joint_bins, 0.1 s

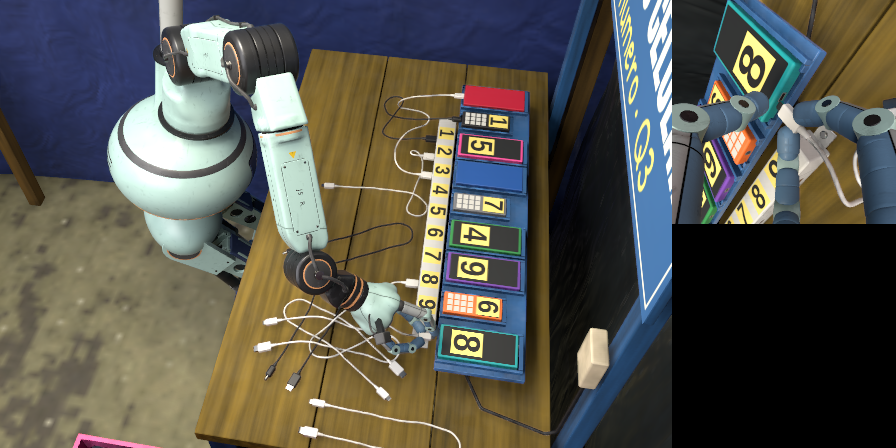R joints 73 49 89 -87 -47 -125, 318 -605 94, 75 -25 -61, -56 24 -79, 19, tips 0 -21 147, 11 10 142, -11 11 142. Torso joints 243. Base. Camera 81 -1226 1232, 8 61 -78, 99 -15 -1

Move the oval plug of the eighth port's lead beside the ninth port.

127 120 138 132 136 135 10 128 128 128 129 129 129 127 129 129 128 128 128 128
